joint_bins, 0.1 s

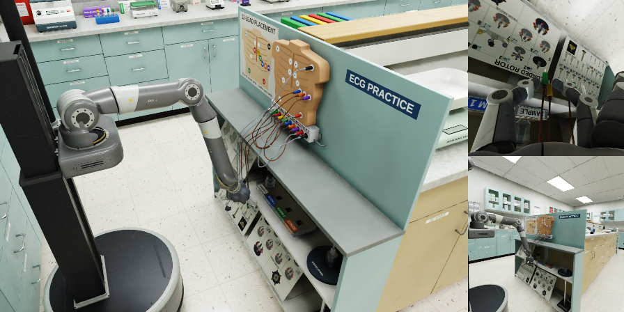R joints -8 88 -18 85 -38 -40 -47, 671 -6 442, 45 21 -87, -49 87 -4, 22, tips 0 -23 176, 30 125 157, 0 22 178, -30 125 157. Torso joints 685. Base. Camera 135 -1157 1580, 32 77 -56, 92 -39 -2

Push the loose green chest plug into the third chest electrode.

125 128 128 130 143 130 124 23 128 130 128 128 128 128 128 126 128 128 128 128 128 128 128 128
